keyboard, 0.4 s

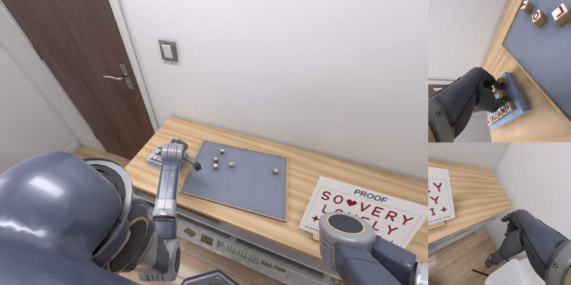R 537 444 -61, 0 100 0, 98 0 19, 72, tips 15 -12 123, 15 106 124, 6 44 75, -10 40 66, -22 39 60. L -176 652 511, -43 89 15, -34 0 -94, 6, tips 15 -32 124, 16 -61 125, 6 -45 65, -10 -41 57, -22 -41 52. Base. Head 32 47. Camera 700, 0 73 68, 100 0 0

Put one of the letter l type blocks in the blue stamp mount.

R> x1 L> z5 thumb -1 7 1 index 0 -6 1
